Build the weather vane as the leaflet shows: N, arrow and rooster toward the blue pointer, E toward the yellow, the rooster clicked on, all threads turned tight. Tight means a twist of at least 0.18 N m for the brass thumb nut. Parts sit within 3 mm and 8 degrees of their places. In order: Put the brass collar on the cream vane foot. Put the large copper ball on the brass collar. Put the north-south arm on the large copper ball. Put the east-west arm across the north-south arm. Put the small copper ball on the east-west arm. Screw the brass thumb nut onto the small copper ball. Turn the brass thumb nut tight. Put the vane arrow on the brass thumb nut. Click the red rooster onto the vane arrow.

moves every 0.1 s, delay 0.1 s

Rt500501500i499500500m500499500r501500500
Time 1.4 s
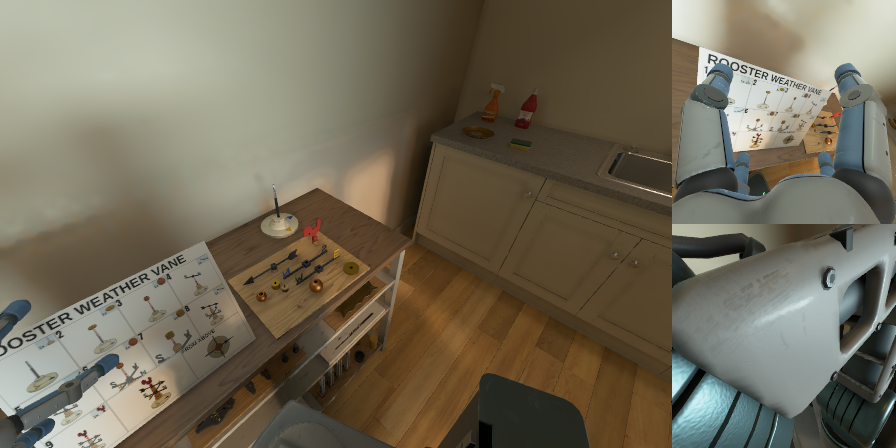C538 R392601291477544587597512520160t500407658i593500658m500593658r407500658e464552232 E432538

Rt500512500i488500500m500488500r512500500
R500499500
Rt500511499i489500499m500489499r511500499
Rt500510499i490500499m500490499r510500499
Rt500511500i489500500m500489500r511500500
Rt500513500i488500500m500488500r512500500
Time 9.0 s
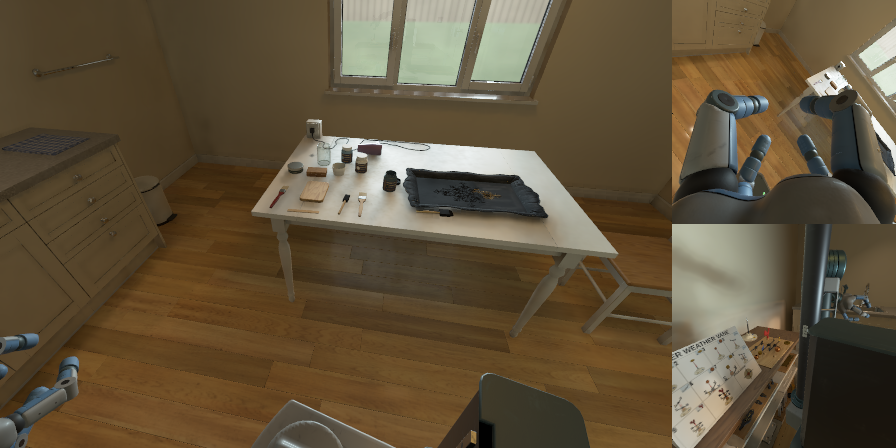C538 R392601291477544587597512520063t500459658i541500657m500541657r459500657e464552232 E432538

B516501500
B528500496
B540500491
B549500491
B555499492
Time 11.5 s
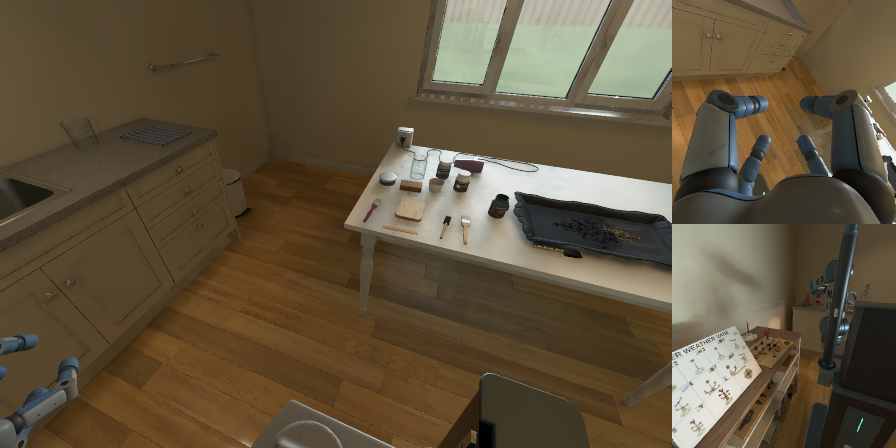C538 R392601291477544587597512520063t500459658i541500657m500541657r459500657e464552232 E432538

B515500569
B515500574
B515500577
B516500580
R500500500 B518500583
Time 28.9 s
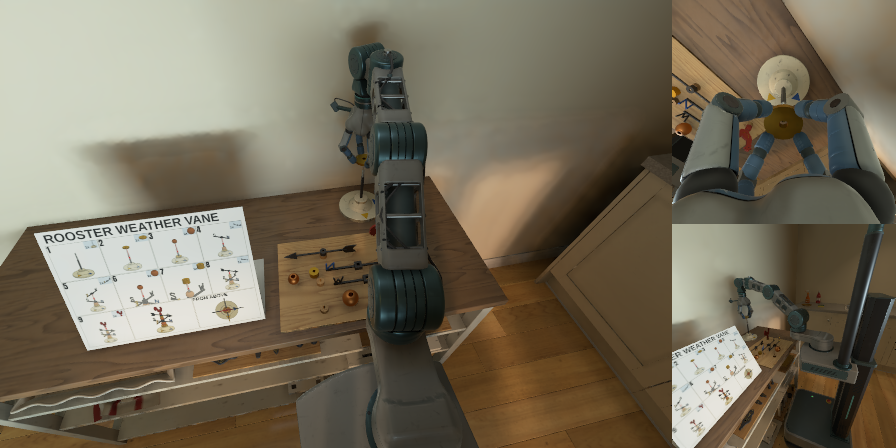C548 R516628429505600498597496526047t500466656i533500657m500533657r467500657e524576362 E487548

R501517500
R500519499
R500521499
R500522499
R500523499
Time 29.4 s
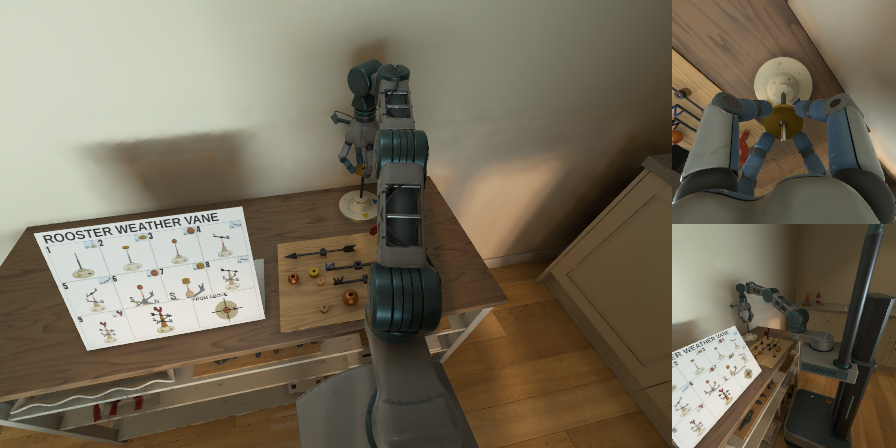C548 R516638429504600498597497526047t500466656i533500657m500533657r467500657e527583366 E487548

R500523499
R500522500
R500520500
R500518500
R500516499
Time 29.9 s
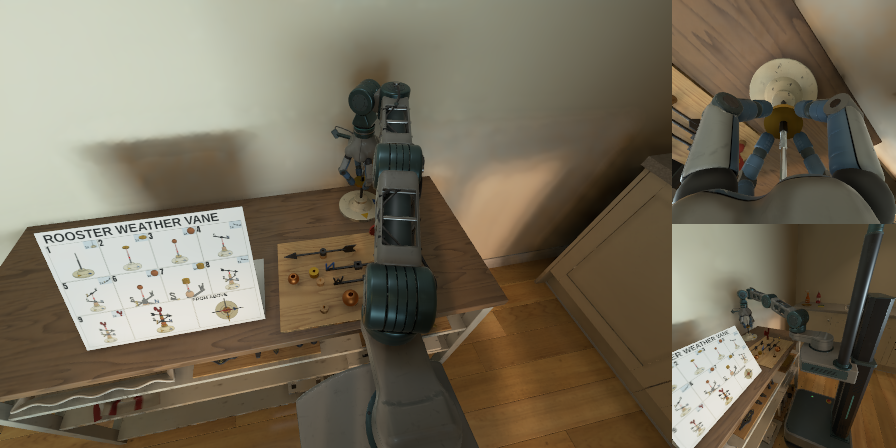C548 R516650429504600498597497526047t500466656i533500657m500533657r467500657e527593370 E487548

R500513499
R500509500
R500505500
hold
hold
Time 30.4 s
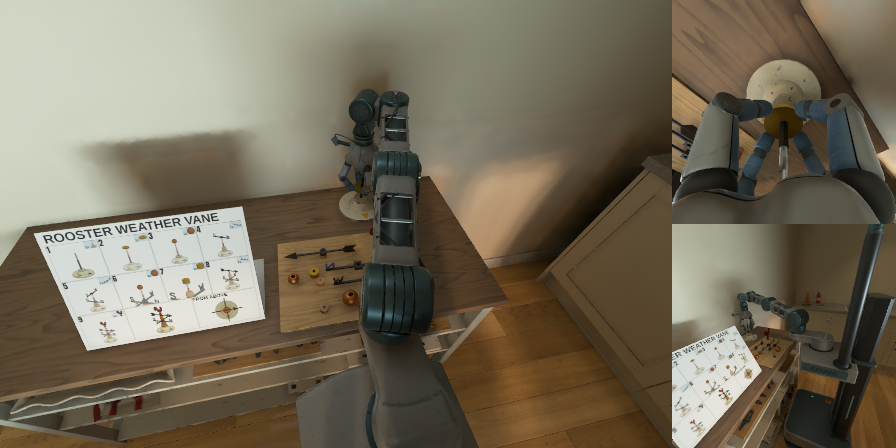C548 R516654429504600498597497526048t500466656i533500657m500533657r466500657e527598371 E487548

hold
Rt500502500i493500498m500493498r506500498
R500499500t500499500i499500500m500499500r499500500
Rt500498500i502500500m500502500r498500500
Rt500496500i504500500m500504500r496500500
hold
Rt500498500i505500500m500505500r496500500
Rt500499500
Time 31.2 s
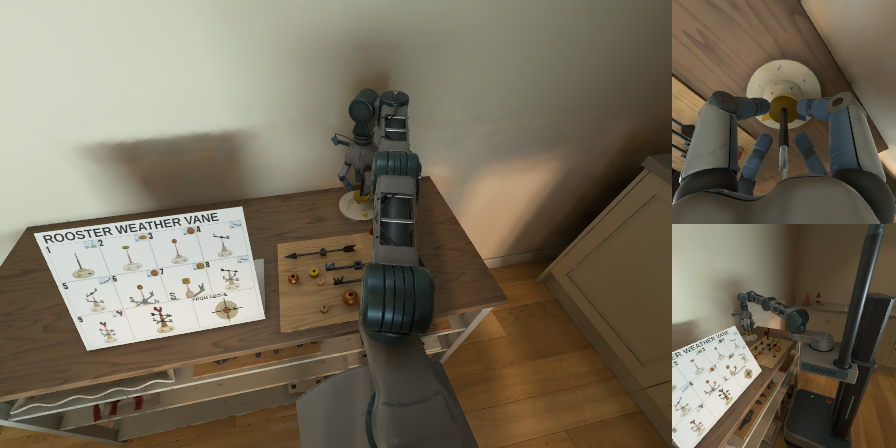C548 R516654429504600498597497526056t500462657i537500657m500537657r462500657e527597371 E487548

Rt500499500i503500500
Rt500498501
Rm500501500
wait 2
R500495500
R500489500
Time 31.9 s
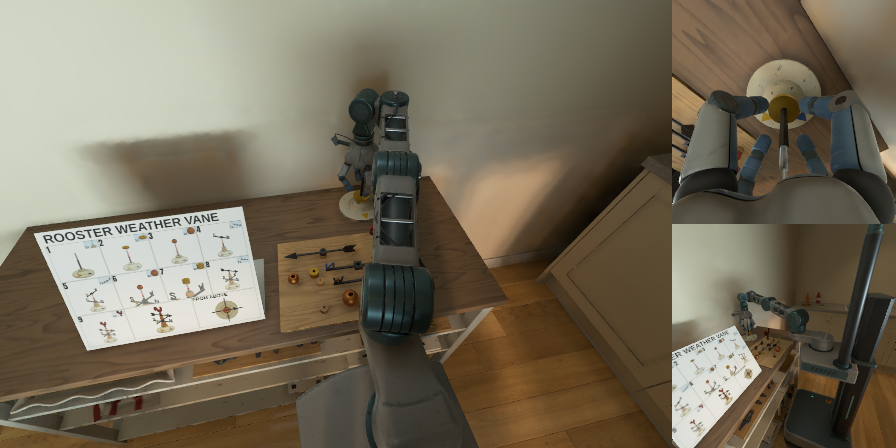C548 R516653429504600498597497526061t500460658i540500657m500540657r460500657e527597370 E487548

R500477500
R500467500
R500457500
R500451499
R501452490503500500500
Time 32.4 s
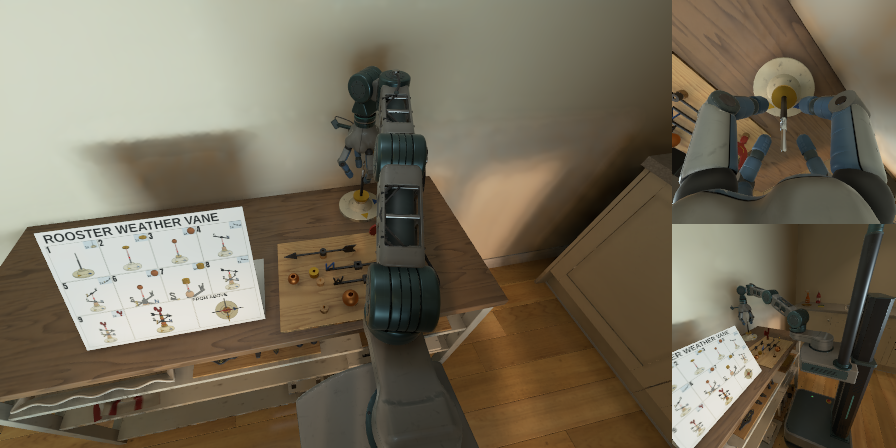C548 R516635429503600497597497526061t500460658i540500657m500540657r460500657e526579364 E487548

R502458479507499501500
R502473482506499502500
R501490491e496491489
Re487498493
Re485501494
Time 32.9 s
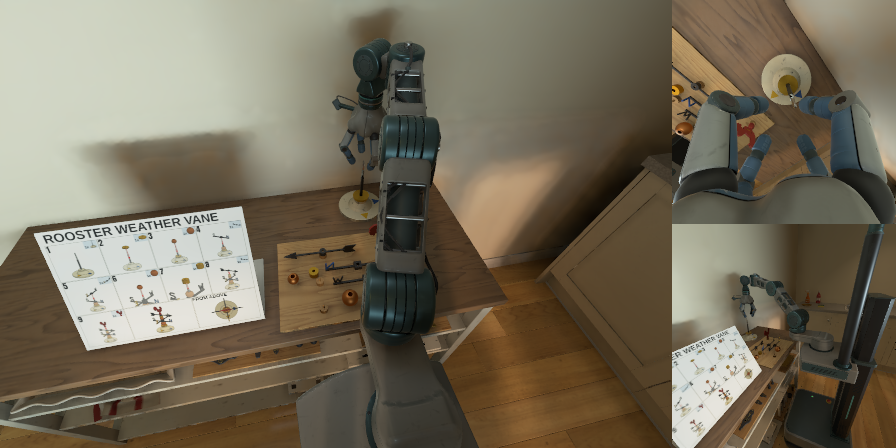C548 R517623423501600504596498527061t500460658i540500657m500540657r460500657e525570356 E487548

Re487500494
Re487502494
Re487503495
Re487503495
Re488504495
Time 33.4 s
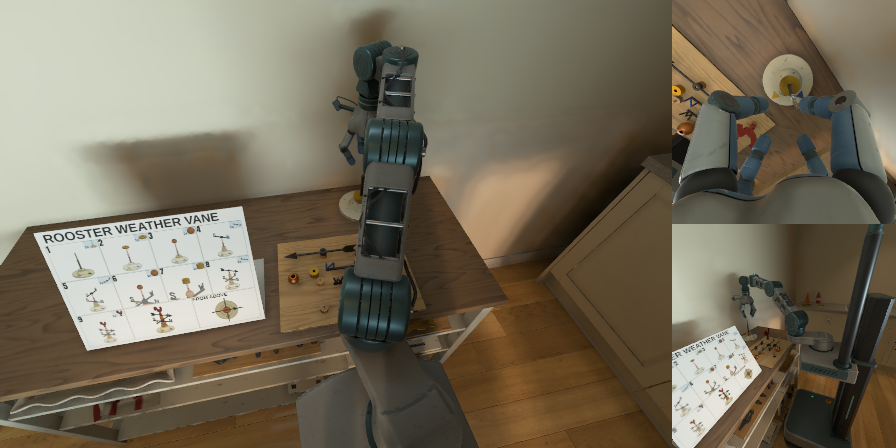C548 R517623422501600504596498526061t500460658i540500657m500540657r460500657e519570352 E487548

Re488503495
Re487505496
Re487506497
Re488506498
Re484508497
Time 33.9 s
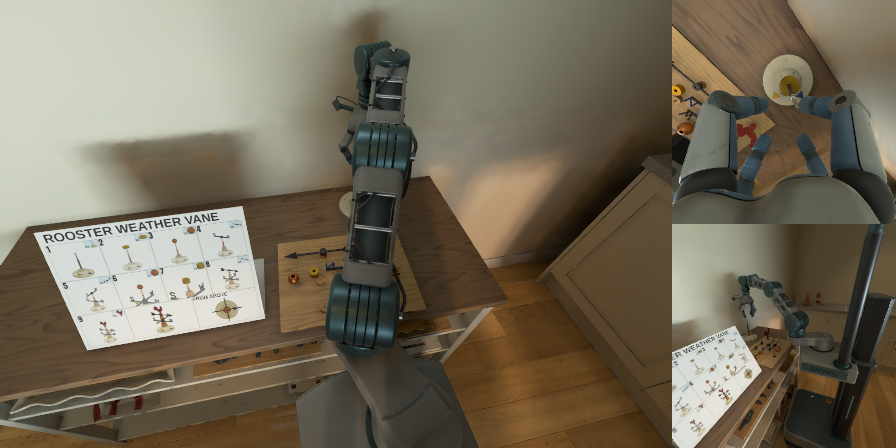C548 R517623423501600504596498526061t500460658i540500657m500540657r460500657e514571350 E487548

R498499498t500504500i497500500m500497500r503500500
R500499490506499500500t500503499i496500499m500496499r503500499e484497478
R503500477513498502500t500503500i498500500m500498500r502500500
R501499466517498503500t500502499i497500499m500497499r503500499
R502501461518497503500t500501501i499500501m500499501r501500501
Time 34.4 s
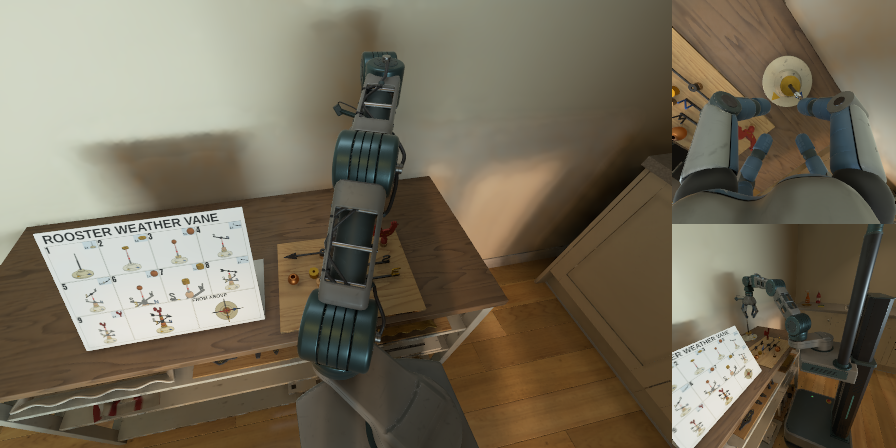C548 R517623415498598520596497528055t500463657i537500657m500537657r463500657e507564332 E487548

R504507453518496502500t500502500i497500500m500497500r503500500
R503510444516495500500t500500501i500500501m500499501r500500501
R503512442508495497500
R503515446498494495500t500499500
R502517448490493495500
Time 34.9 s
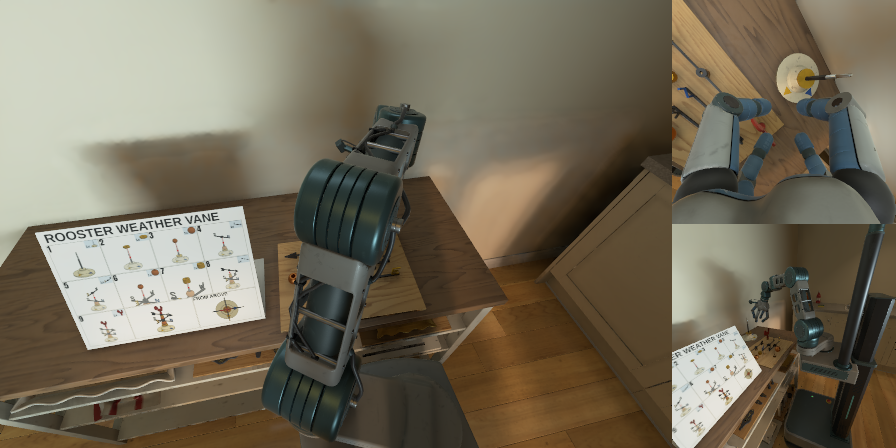C548 R519629388495592538592489537053t500464658i536500658m500536658r464500658e500553297 E487548

R501518447485492497500
R501520448483492502500
R502522450484492509500
R503524450489492517500
R502526449494492524500
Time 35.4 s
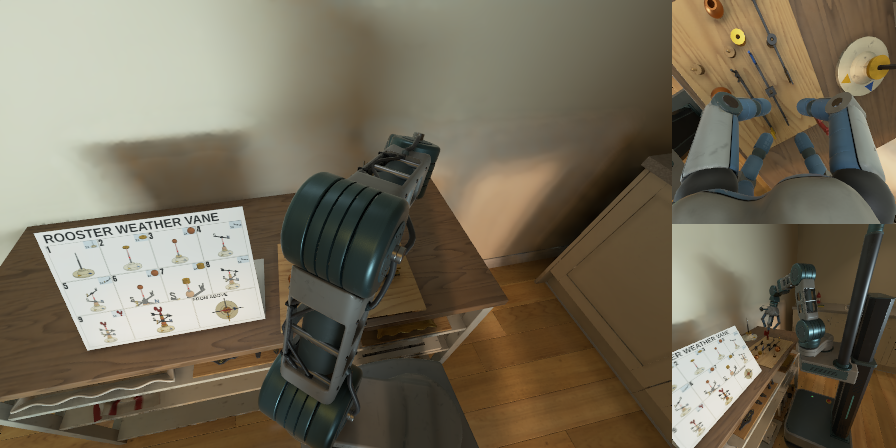C548 R519640360482597515585508552053t500464658i536500658m500536658r464500658e502551291 E487548

R500528450498493527500e529501514
R497530454499495524500e529501518
R493532462499497517500e524501515
R491530470499498510500e518502511
R492524483e510501508
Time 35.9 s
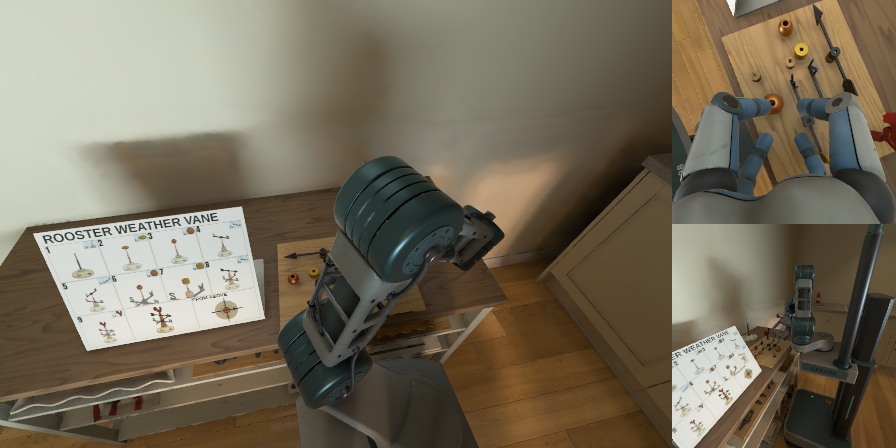C548 R516656337449585511573536558053t500464658i536500658m500536658r464500658e514551296 E487548

R494515494
R497506498
R499501499499500500500
R500500500
hold
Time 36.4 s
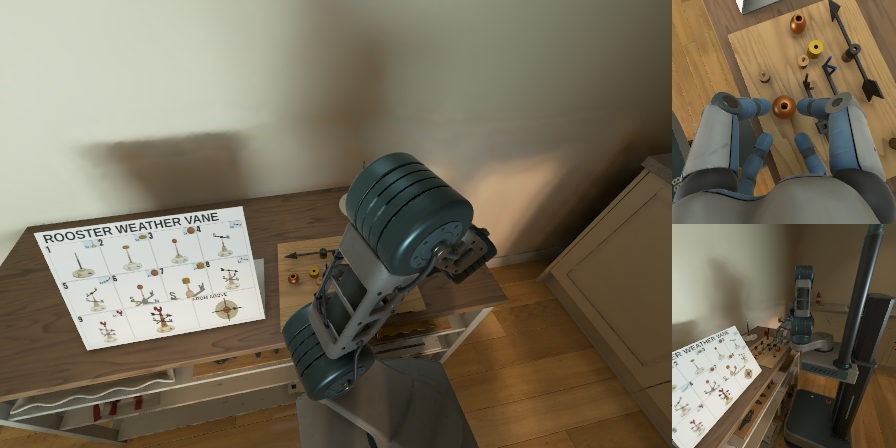C548 R514660335448585510572538558053t500464658i536500658m500536658r464500658e515552298 E487548

hold
hold
hold
R497505501
R492511502
R489516503
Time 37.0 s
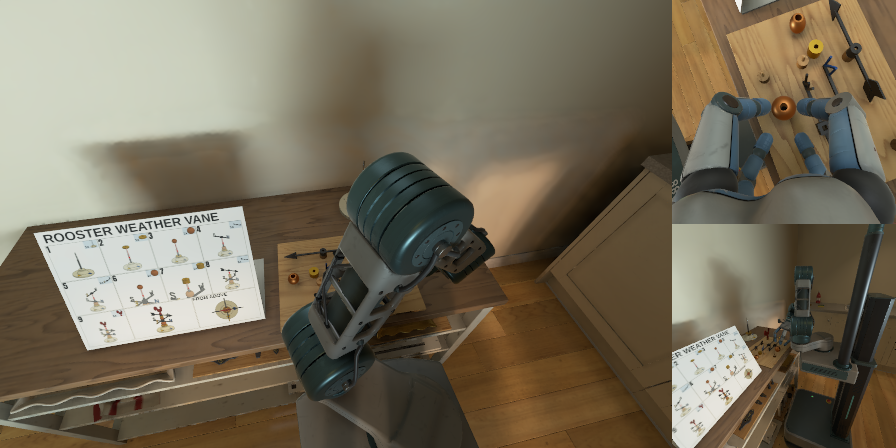C548 R513662336448585510573538558053t500464658i536500658m500536658r464500658e516552299 E487548

R489517503
R490515502
R493512501t500506500i494500500m500494500r505500500
R496507501501500500500t500510500
R498503501t500505500i494500500m500494500r505500500
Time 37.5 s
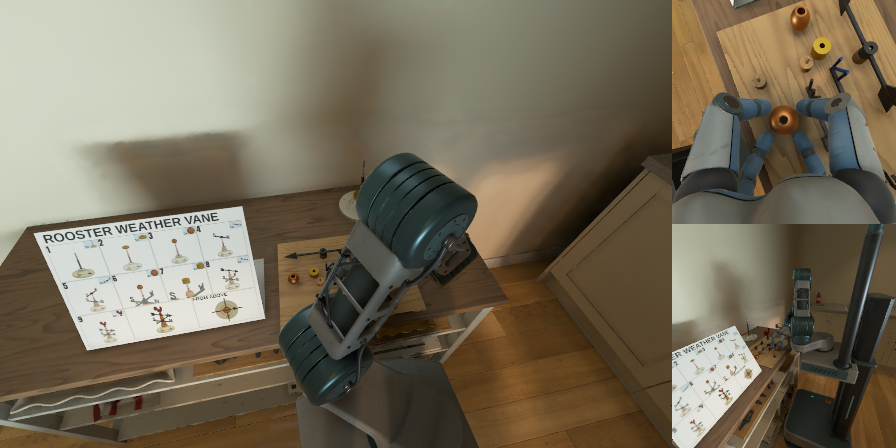C548 R508669337448585510572538558044t500469658i533500658m500532658r467500658e518555302 E487548

R499501500t500505500i494500500m500494500r505500500
Rt500499500r505500500
Rt500503499i496500499m500496499r503500499
Rt500507497i492500496m500491496r508500497
Rt500511495i487500493m500486493r512500494
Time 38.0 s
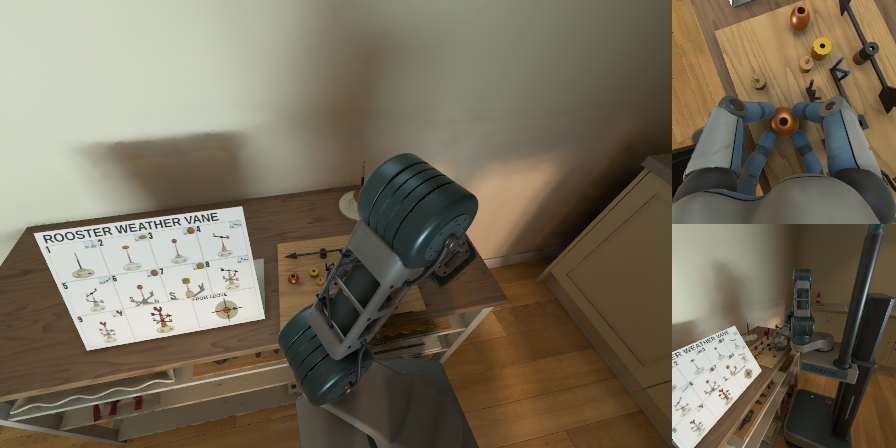C548 R508670337448585510572537558037t500472657i528500658m500528658r471500657e518555302 E487548

Rt500510496i487500494m500485493r513500494
hold
R500498500t500506498i493500497m500490496r507500497
R500495500
R500490500
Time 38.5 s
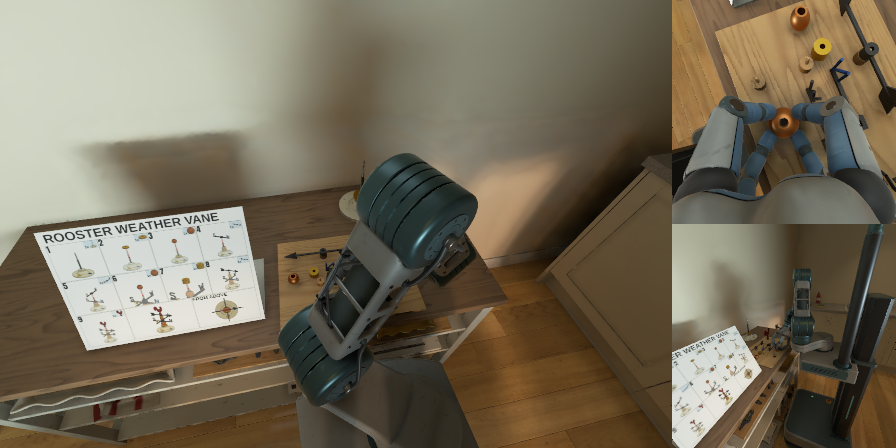C548 R508669337448585511572537558036t500473657i527500657m500528657r472500657e518554301 E487548

R500484503500501499500i492500497r508500497
R502474515499504495500
R502466527498507489500
R502465535498511483500i491500496m500489495r509500496
R502466539497516480500t500508497i489500496m500487495r511500496
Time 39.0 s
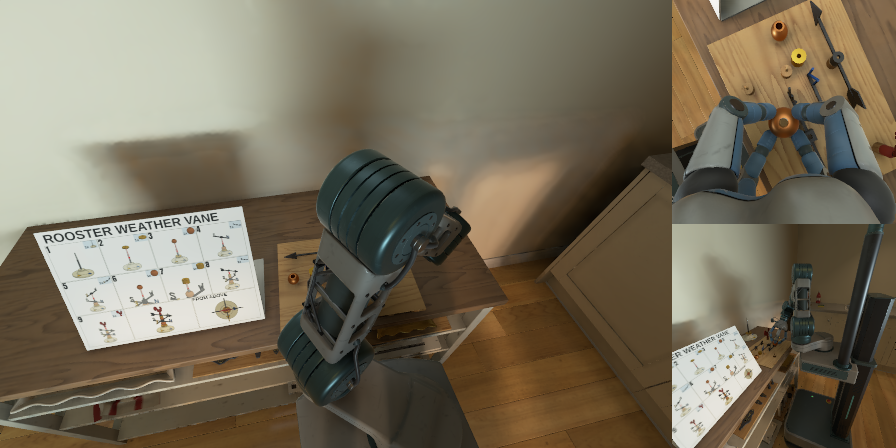C548 R509655347463592513583526549036t500473657i527500657m500528657r472500657e504549294 E487548

R503468543497521480500t500509497i488500495m500486494r512500495
R503470545498524482500
R503471545501527489500
R504473545504529496500
R506475545507529502500
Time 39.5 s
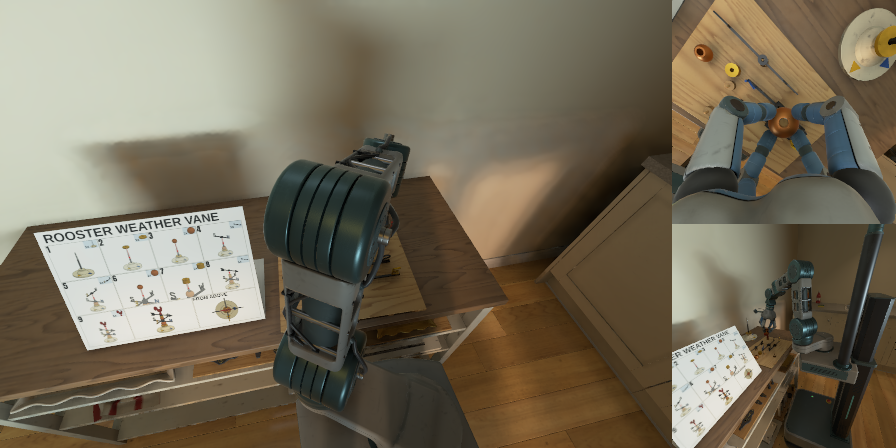C548 R511639371494598520600504506036t500473657i527500657m500528657r472500657e497548294 E487548

R506476546509529507500
R506477546511528510500
R506479546512527511500
R506481548512525511500
R506482548512523510500
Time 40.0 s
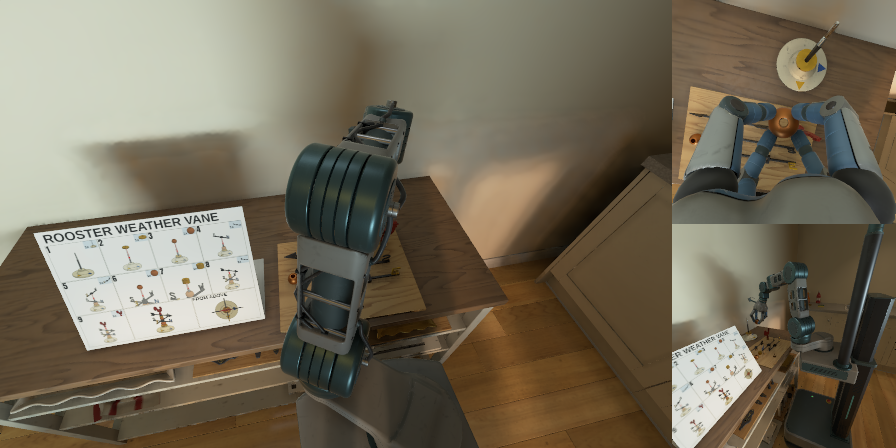C548 R513627396494591540588524459036t500473657i527500657m500528657r472500657e500549303 E487548

R507484549510520508500
R507487549508517505500
R506491548506512503500e505512530
R505495543505508501500
R504498531503504500500
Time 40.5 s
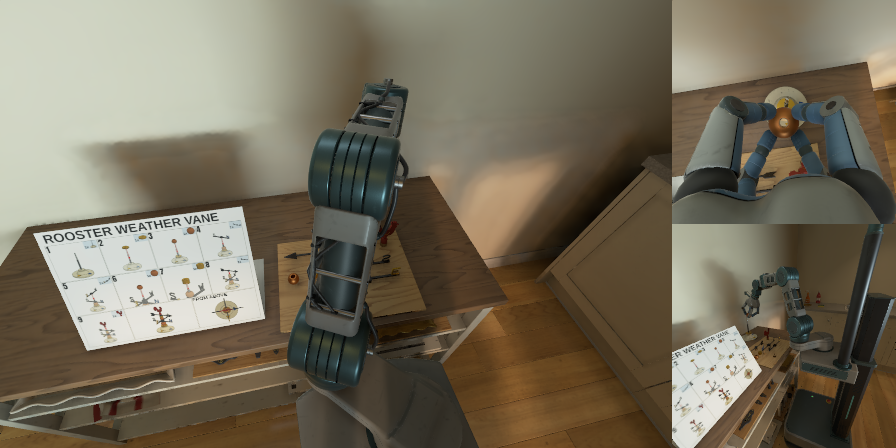C548 R516620422499585552571537441036t500473657i527500657m500528657r472500657e503554318 E487548

R503500520
R502501510501501500500t500507497i491500497m500488495r510500496
Rt500506498i493500498m500490496r507500497
hold
hold
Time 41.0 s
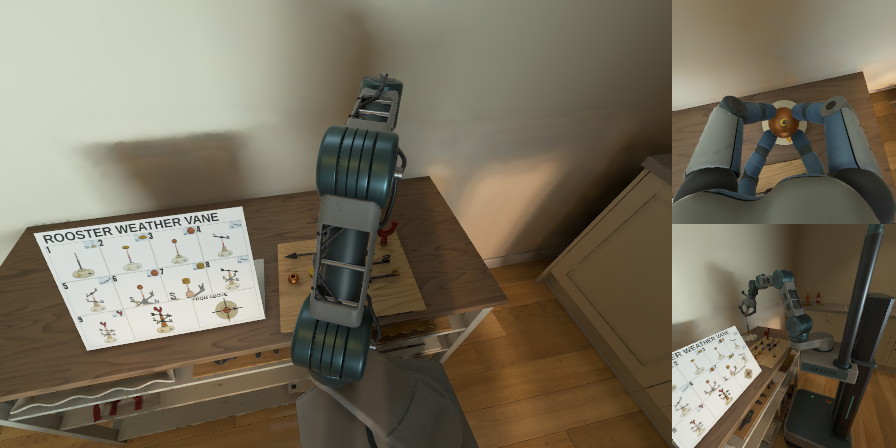C548 R517620427500585553570538440036t500472657i527500657m500528657r472500657e504556322 E487548

hold
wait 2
R501503499
R501507499
R500509499
R500510500
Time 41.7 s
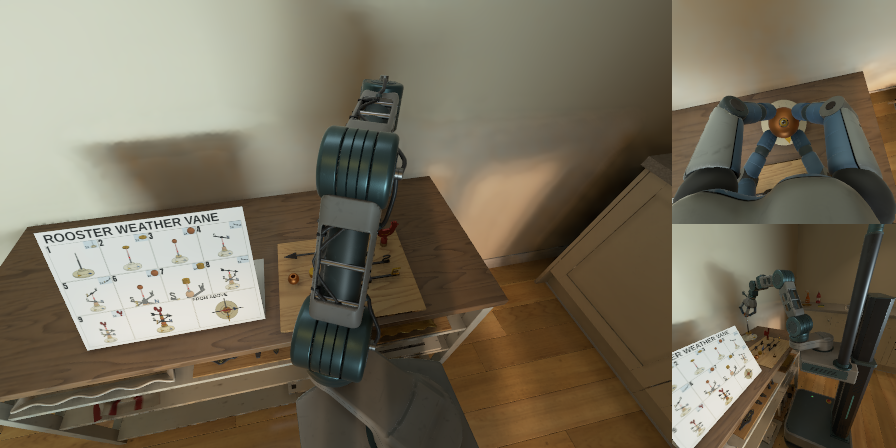C548 R517622427500585553570538440036t500472657i527500657m500528657r472500657e504556322 E487548

R500512500
R500515500
R500518500
R500520499
R501522500
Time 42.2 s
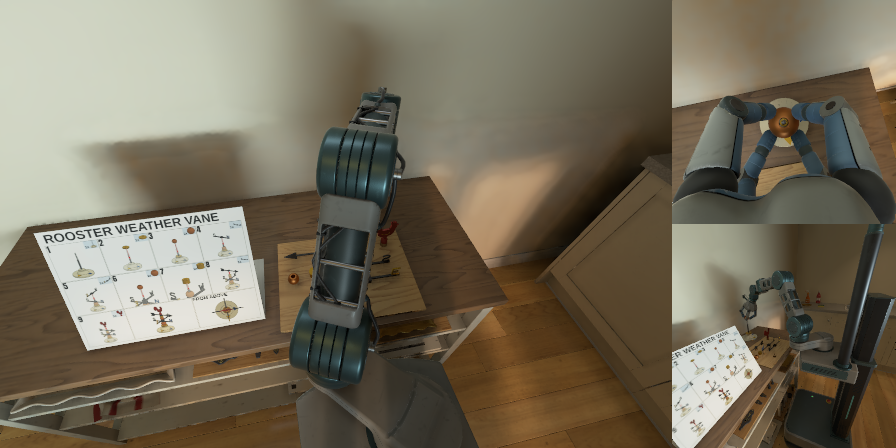C548 R517630427500585553570538440036t500472657i527500657m500528657r472500657e504558324 E487548

R501523500
R500524500
R499525499
R500525499
R500524500
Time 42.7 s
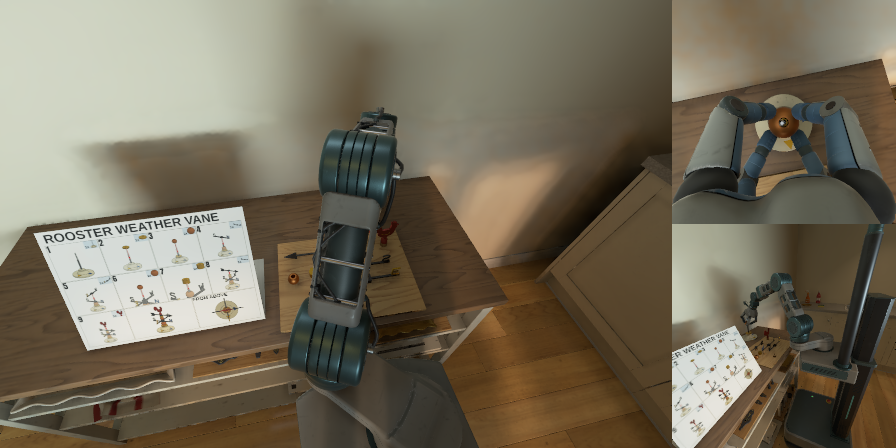C548 R517643427500585553570538440036t500472657i527500657m500528657r472500657e505561327 E487548

R500522500
R500521500
R501519499
R501516500
R500513500
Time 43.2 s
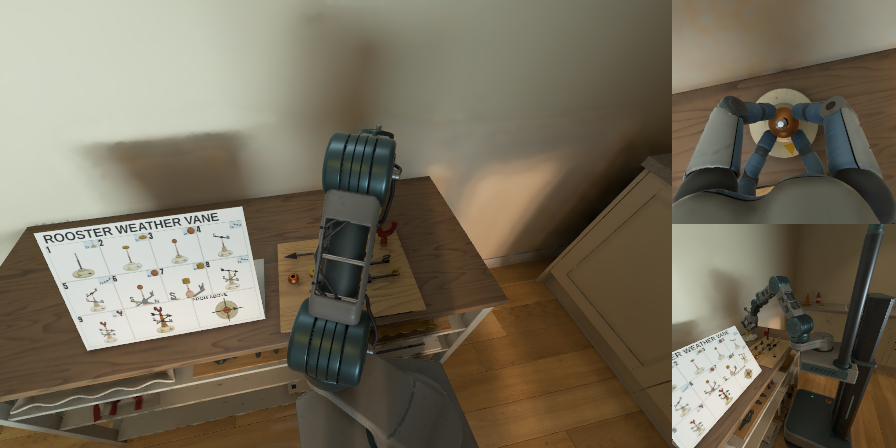C548 R517655427500585553570538440036t500472657i527500657m500528657r472500657e506564331 E487548

R500510500
hold
hold
R500501499
hold
Rt500505498i494500498m500493497r505500498
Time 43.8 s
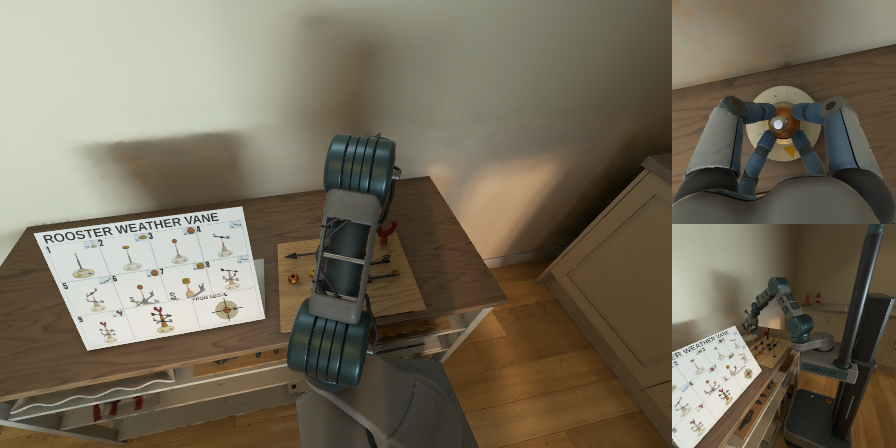C548 R517658427500585553570538440037t500472657i528500657m500528657r471500657e506565332 E487548

Rt500502499i498500499m500497499r502500499
R501500500t500499500i501500500m500501500r499500500
Rt500497500i503500500m500503500r497500500
Rt500495500i505500500m500505500r495500500
Rt500494500i507500500m500506500r493500500
Ri505500500r496500500
R499498500t500498500
R499494500
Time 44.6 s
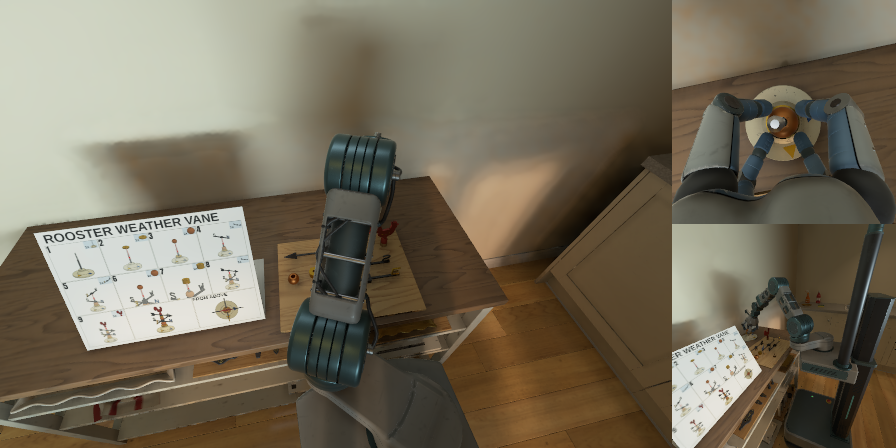C548 R517658427500585553570538440050t500465657i535500657m500534657r465500657e506565332 E487548

R500488500r500500501
R500477500e497496491
R500466501
R500455500
R500448500
